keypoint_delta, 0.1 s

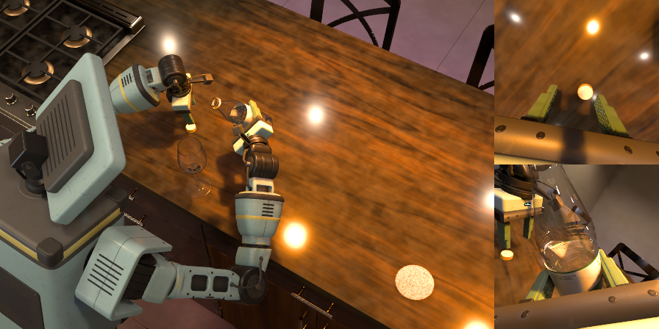R -96 1512 1218, -22 13 97, 70 -66 25, 59. L -266 1617 1317, 12 99 11, -3 11 -99, 60. Camera 2600, -5 82 57, 100 6 0

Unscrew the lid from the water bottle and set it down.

R495480463511499504489492498 L490470509526499523523483520
